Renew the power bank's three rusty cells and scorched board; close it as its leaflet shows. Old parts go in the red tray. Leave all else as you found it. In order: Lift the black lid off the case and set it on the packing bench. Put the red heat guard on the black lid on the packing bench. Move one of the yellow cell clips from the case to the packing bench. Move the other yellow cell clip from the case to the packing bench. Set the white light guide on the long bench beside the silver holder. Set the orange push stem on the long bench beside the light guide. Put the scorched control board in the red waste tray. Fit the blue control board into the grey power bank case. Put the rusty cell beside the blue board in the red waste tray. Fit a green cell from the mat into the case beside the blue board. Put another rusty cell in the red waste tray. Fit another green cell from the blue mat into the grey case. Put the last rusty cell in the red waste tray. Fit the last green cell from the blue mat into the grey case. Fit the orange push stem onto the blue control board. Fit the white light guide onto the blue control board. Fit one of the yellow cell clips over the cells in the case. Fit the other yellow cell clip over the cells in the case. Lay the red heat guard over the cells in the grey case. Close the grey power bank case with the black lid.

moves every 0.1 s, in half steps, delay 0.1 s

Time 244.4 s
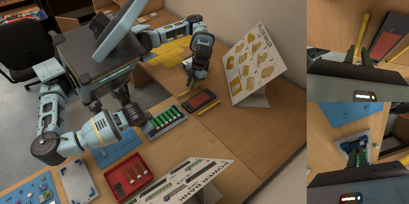C550 R489692373521591536443481580009e406650325 L544692435478597486557501418022e557645519

R499506492498500500500
R499502494486500502500
R500500498474500505500
R502502500469500506500
R502502502471500506500
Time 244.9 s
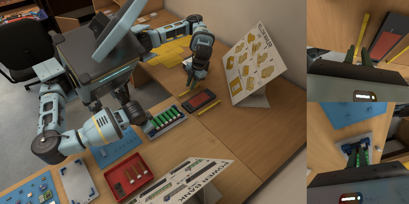C550 R489694373519594528443487581009e408648326 L544692435478597486557501418022e557645519

R502502502478500503500
R503504504486500502500
hold
R500502502498500500500
hold
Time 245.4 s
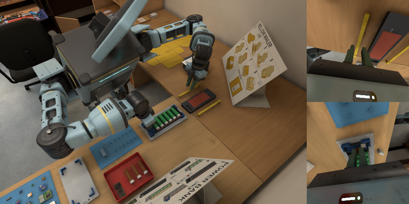C550 R489694374516598511444500583009e414642328 L544692435478597486557501418022e557645519

hold
R500502500500500500511
hold
hold
hold
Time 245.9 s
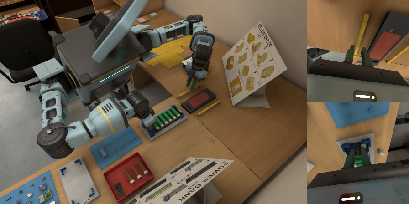C550 R489695373516598511444500583020e414642328 L544692435478597486557501418022e557645519

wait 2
R500490500 L503494494
R500480500 L510486485
R500478502498496500500 L522484467
R499480504498490502500 L534486449
R499484508496482503500 L546492433e519478431
